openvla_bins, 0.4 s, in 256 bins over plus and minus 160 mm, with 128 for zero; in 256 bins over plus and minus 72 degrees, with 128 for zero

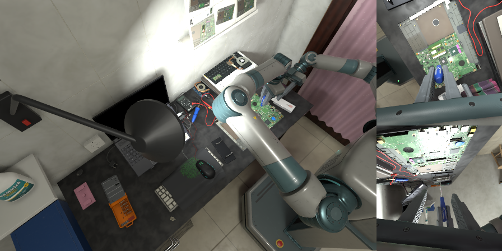R 460 -166 1173, -70 71 6, 53 57 -63, 60. L 383 -125 1105, 5 48 88, -35 -82 46, 19. Base. Camera 1131, -5 -47 -88

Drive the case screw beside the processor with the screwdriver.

128 127 124 129 101 138 120 147 115 140 128 128 128 0 128 128 128
